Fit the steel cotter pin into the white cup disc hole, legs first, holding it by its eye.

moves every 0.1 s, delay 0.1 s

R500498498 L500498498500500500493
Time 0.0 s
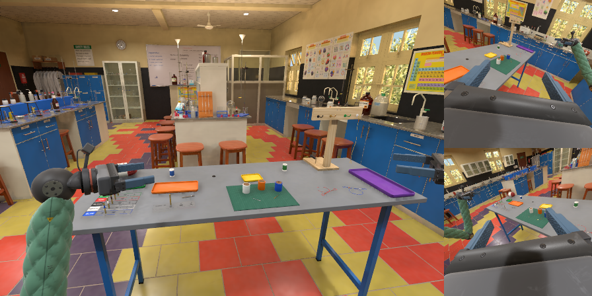C519 R626556393417508556556502583110e643623262 L445563390584507554554497416110e395673309

L504499501500499500500
L510501505499497500487
L523504514497493501500
L538507524495488502493
L549510530494485502500e507496519
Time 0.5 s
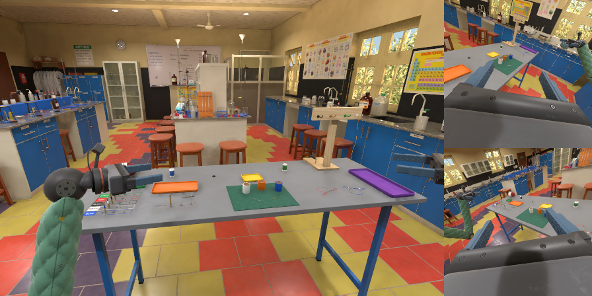C519 R626556393417508556556502583110e643623262 L454565397579511561562495421089e395672311

L553511533494483501493e514496526
L551511533493483501500e518494531
R500498498 L552511532493482502493e523492537
L552512532493482502500e530492540
L551513531493482502493e537493541
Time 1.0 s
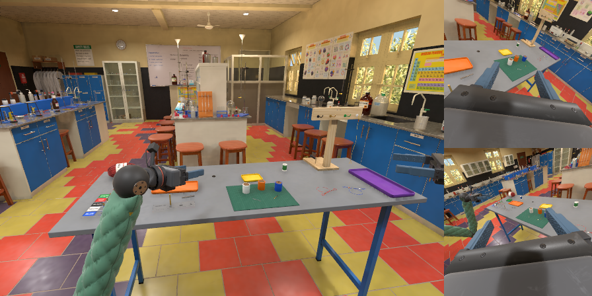C519 R626556393417508556556502583110e643623262 L477572413559520578581489442075e402670323

L547512529494483502500
L539510524495486502500
L532508519495488501500e529493527
L527506516496490501493e498477530
R499498498 L520503511497493501500e460458532
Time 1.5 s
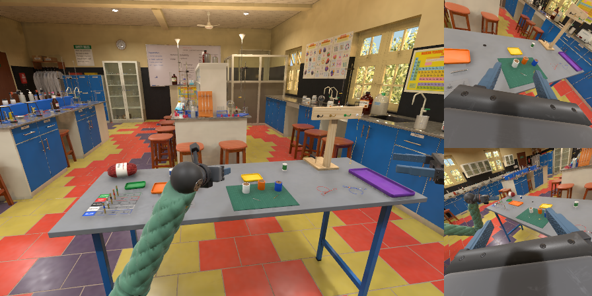C519 R625556392417508556556502583110e642623262 L498578427537530588593486466061e418666340

L511502507498495501500e440444530
L509502505498496500500e440438529
L509502504498497500500e451438527
L510502504498497500500e463441525
R501498499 L509502505498497501500e473443524
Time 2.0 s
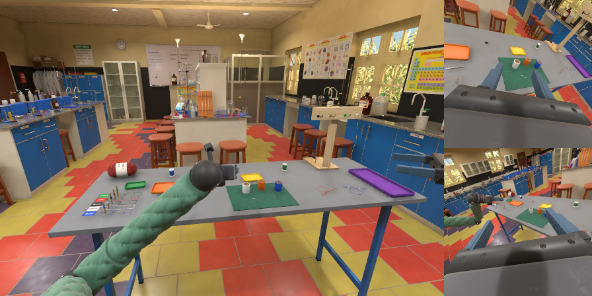C519 R626556392417508556556502583110e643623261 L505580431528533590596486475061e394639354

R501498498 L509502505498497501500e484453521
L508502505499497500500e491461518
L509502505499497500500e497467517
L510502505498497500492e504470518
L512503506497495501500e509471521
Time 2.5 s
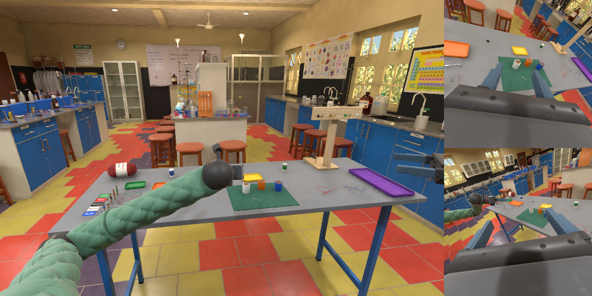C519 R626556392417508556556502583110e643623261 L509583435522536591597486481061e384615364

L514505508497494501500e515472522
L515506509497493501500e519477522
L515506509497493500500e523484520
L516505509497493500500e525490519
R499498498 L517506510497493501493e530492519
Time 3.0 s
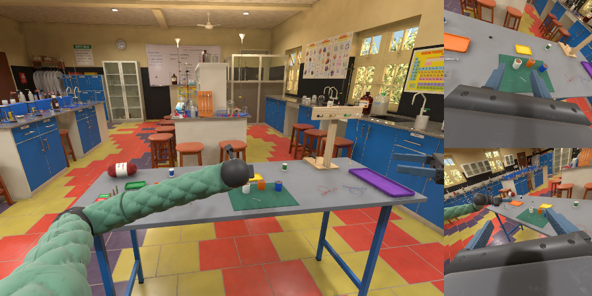C519 R626556392417508556556502583110e643623261 L517587440510541591599486495053e392599376

L520510512496490501500e537495521
L524514515494487501500e547498523
L527515517494486502493e554500523
L530521520493483502500e564503522
L533529523491477502493e575507521
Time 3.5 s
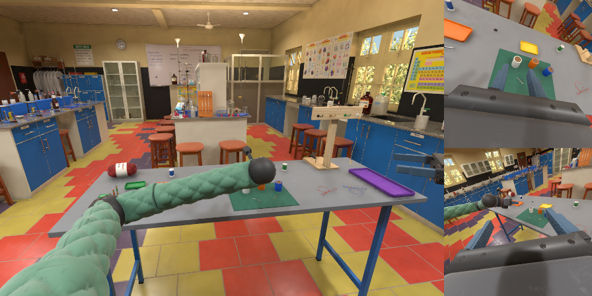C519 R625556392417508556556502583110e642623261 L529595449488550586598490519039e414597387

R500497498 L532538523489473503500e580499520
L526541519488473503500e572490516
L517540515491479502500e552486511
L509537511495488501500e531489506
L502530507498495500500e517492504
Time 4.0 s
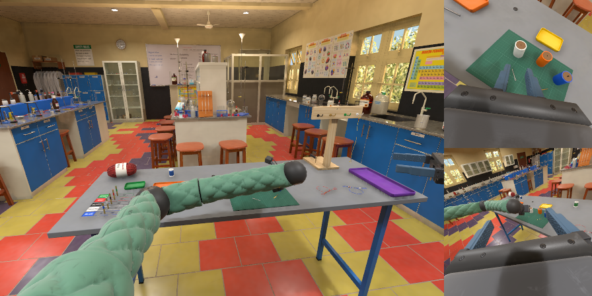C519 R625556392417508556556502583110e642623261 L540616459456561566583500556032e441592394

R499498498 L500519503e509495502
L500509501e506498501
L501505500e507498501
L501502498500500500500e507499501
R501498498 L500499498e507499501
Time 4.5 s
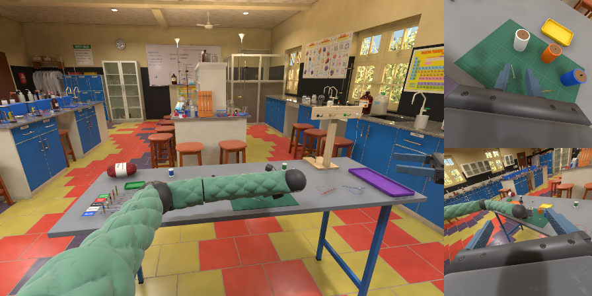C519 R625556392417508556556502583110e642623261 L541623461455561565582500557032e442589395

hold
hold
hold
hold
R500498499
L500496498
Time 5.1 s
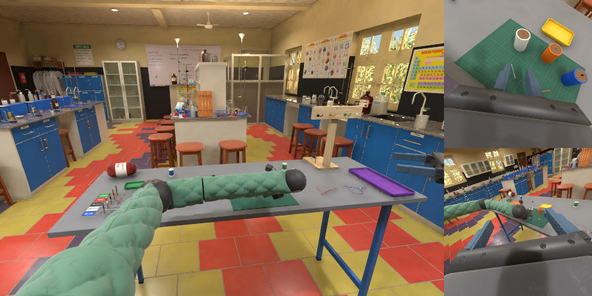C519 R625556392417508556556502583110e642623261 L541623461455561565582500557032e442588396

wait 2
L500498498
hold
L500499498500500500484
L500503499
L499507500500499500500e509499501
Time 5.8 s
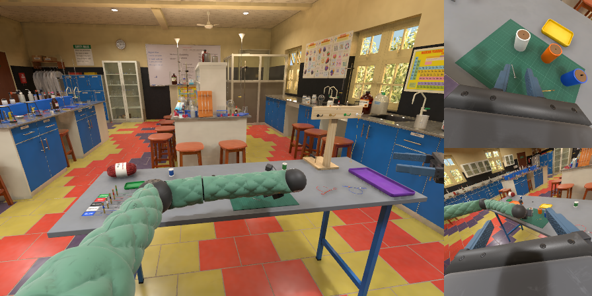C519 R625556392417508556556502583110e642622261 L541622461455562565582500557031e442588395

L499510500e508497501
L499509500e508498501
L499510499e508499501
L499507499e507499501
L499504499e509496502
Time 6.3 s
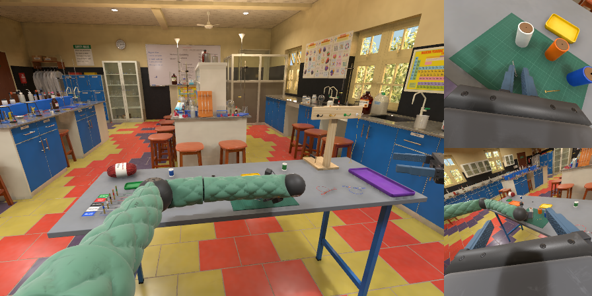C519 R625556392417508556556502583110e642623261 L540628461454561564582500558016e442586396

L500502499e510495502
L500501499e510494502
L500500498e508497501
Le508499501
hold
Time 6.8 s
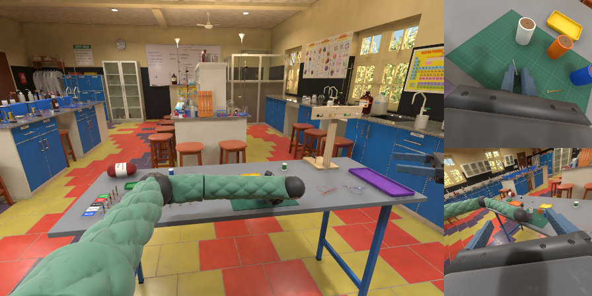C519 R625556392417508556556502583110e642623261 L540630461454561564582500558015e442582397

hold
hold
L500500498500499500491
hold
L500500499499500500500
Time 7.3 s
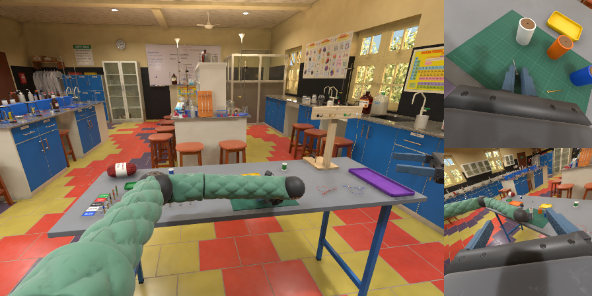C519 R625556392417508556556502583110e642623261 L540630461454561564581500559005e443582397

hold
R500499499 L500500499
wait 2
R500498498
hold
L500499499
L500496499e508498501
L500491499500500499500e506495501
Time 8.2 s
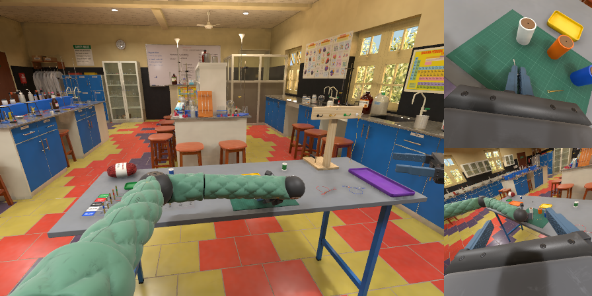C519 R625556392417508556556502583110e642623261 L540630461454562564581500558005e443582397

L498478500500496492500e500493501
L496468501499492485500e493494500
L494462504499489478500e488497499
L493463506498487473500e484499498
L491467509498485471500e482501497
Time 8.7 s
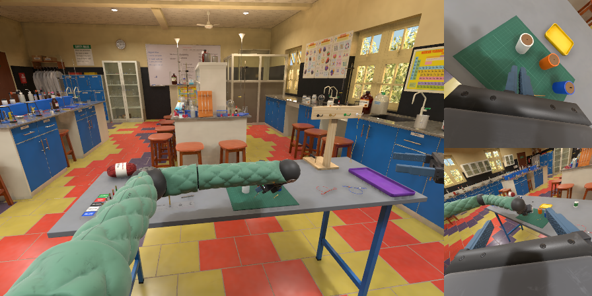C519 R625556392417508556556502583110e642623261 L539618463463572558572483567005e438578397

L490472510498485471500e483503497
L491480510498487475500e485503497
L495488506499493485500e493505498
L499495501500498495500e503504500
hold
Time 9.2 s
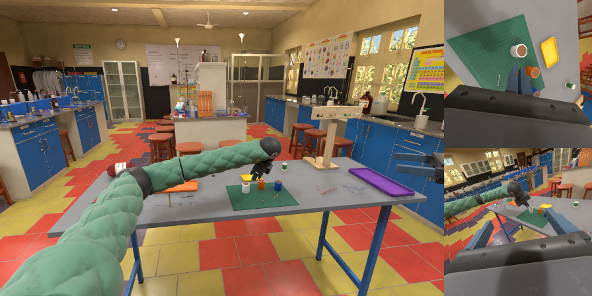C519 R625556392417508556556502583110e642623261 L535608467483585551545461580003e427577395

R501499498 L500498498
hold
R499498498 L500498498500500501510
L503500496500501503500
L509502492500501508516
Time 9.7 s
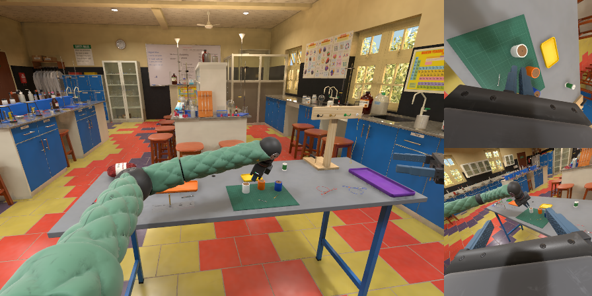C519 R625556392417508556556502583110e642623261 L535608467482584551546462580013e427577395

L518506486500503517500
L525509480499504525510e556492509
L527513480499505529500e561477509
R500498498 L522514483499505529500e560468507
L511515489499504525500e551471504
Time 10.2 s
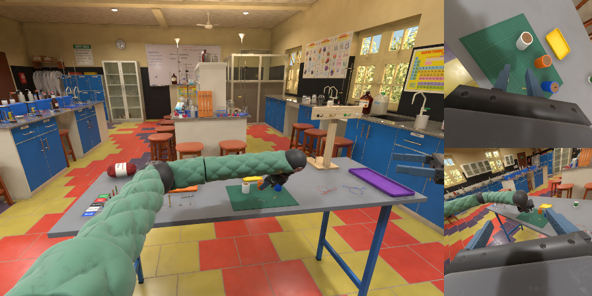C519 R625557392417508556556502583110e642623261 L546615459453572551563486577032e448569399

L505515493499503521500e543476501
R499498499 L500514497500502512500e530486500
R499497499 L501511499500501504500e520493500
L499510499e514500500
L500504498e512501500
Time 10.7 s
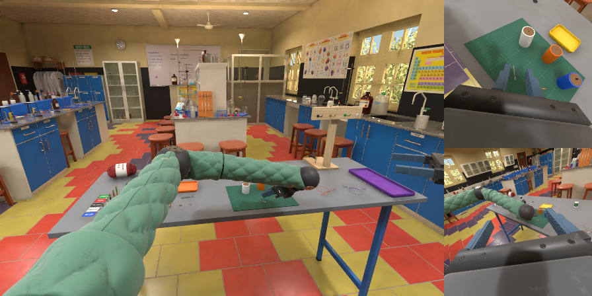C519 R625556392417508556556502583110e642623261 L547622458441561553567500575032e459560399

L501499498e510501500
Le510504500
R500499498
L500498499
L500499499500500500483
Re499498504 L500503499e512502499
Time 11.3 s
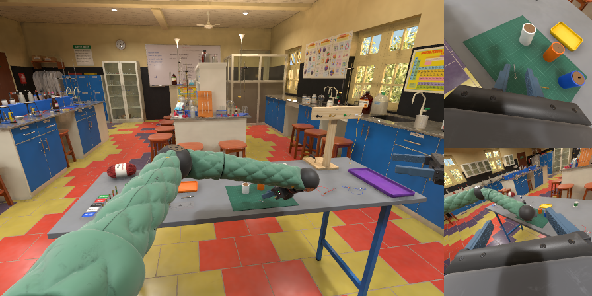C519 R625557392417508556556502583110e642623261 L547624458441562552567500575032e459560399

L499507500e514502500
Re499496503 L499508500500499500500e515501499
Re500497503 L499509500e515501499
Re497501507 L500508499e514504499
L500505499
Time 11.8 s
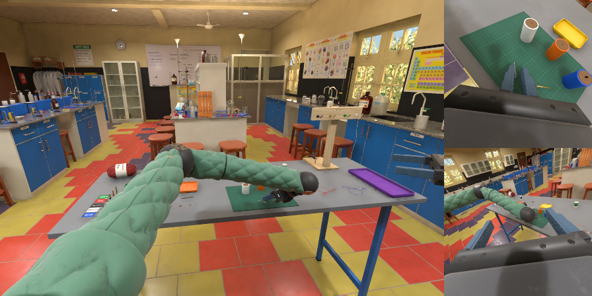C519 R625557392417508556556502583110e642623260 L547628459441562552566500575015e461558399

L500503499
L499502499
L500501498
L500500498
hold
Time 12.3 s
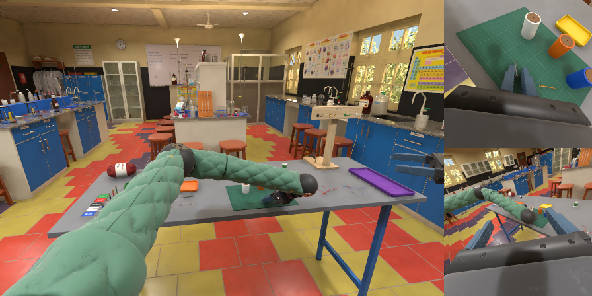C519 R625556392417508556556502583110e642623261 L547630459441562552566500575015e461558399

hold
L501497498
L501496498
L501496498
L501498498
L500500498
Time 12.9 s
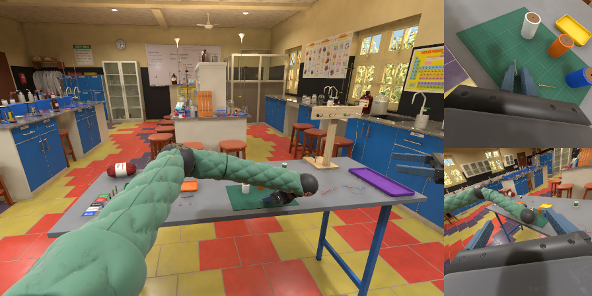C519 R625556392417508556556502583110e642623261 L547630459441562552566500575015e461558399

L500501498
hold
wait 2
L499499499500500500491
hold
hold
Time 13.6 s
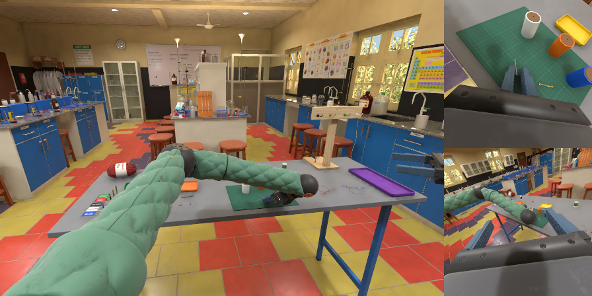C519 R625556392417508556556502583110e642623261 L547630459441562552566500575005e461558399

hold
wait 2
L500495499
L499490499500499499500
L498478500500497493500
L496467502499495485500
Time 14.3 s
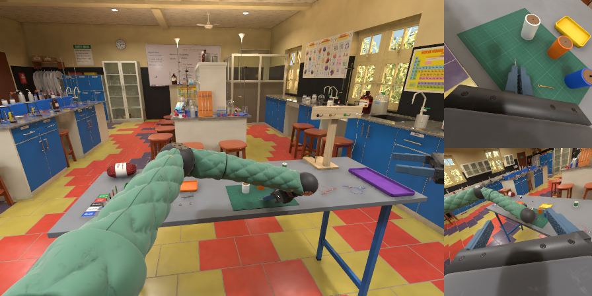C519 R625556392417508556556502583110e642623261 L547628459441563551565499576005e461558399

L492462505497493478500
L489464507496492474500
R500498499 L487469510497491472500
L486473513497491472500e465500497
L485478515496491471500
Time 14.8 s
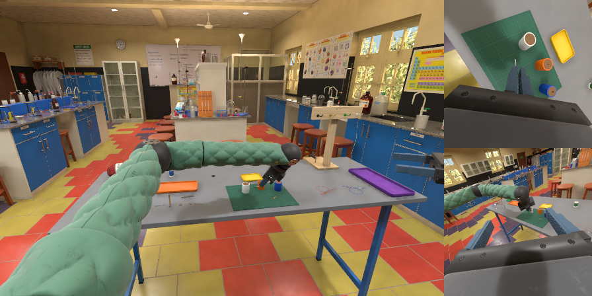C519 R625556392417508556556502583110e642623261 L542611463467584542549478584005e443555398

R500499498 L484481515496491471500
L483486515497491472500
L482489516497490472500
L483494516497491472500
L485498515497491471500
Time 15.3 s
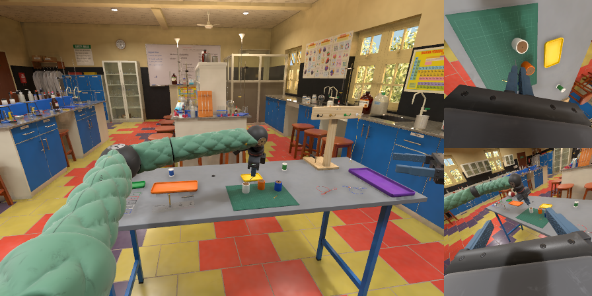C519 R625556392417508556556502583110e642623261 L534604471506594534519465592005e420558394

L486502513497491471500
L488504512497491472500
L490506509497492474500
L492508507497493477500
L495509504498495482500
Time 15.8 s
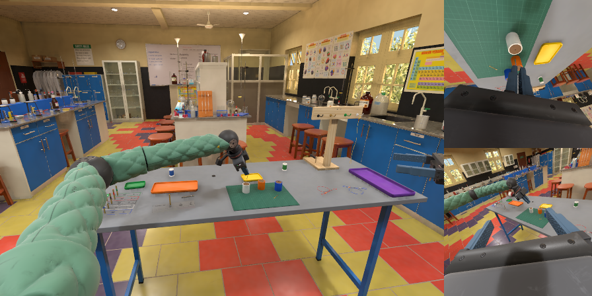C519 R625556392417508556556502583110e643623261 L527607479547581534485470594005e398566385

L497509503499497488500
L499508500500498493500
L499506499e504501502
L500503498e508502504
L500501499e510503505
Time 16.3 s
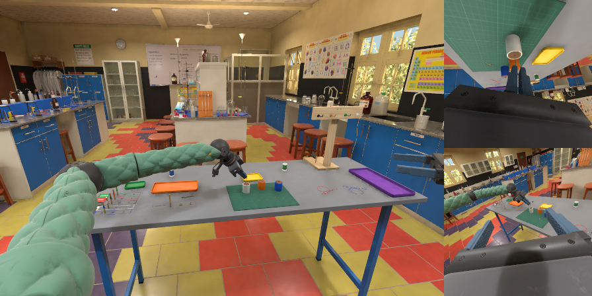C519 R625556392417508556556502583110e643623260 L526611480556575535479472594005e394568383

hold
hold
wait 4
L500499498
L500501497
L500502497
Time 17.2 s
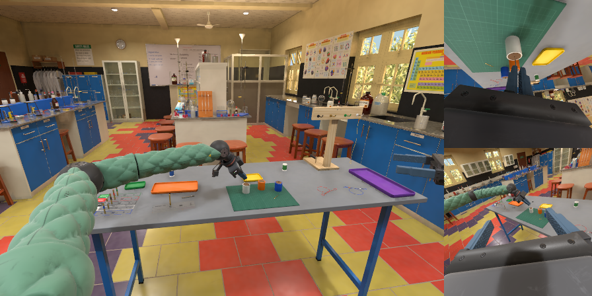C519 R625557392417508556556502583110e643623260 L526613480556575535479472594005e394568383

L500501498
hold
hold
hold
L500499499
L500501499
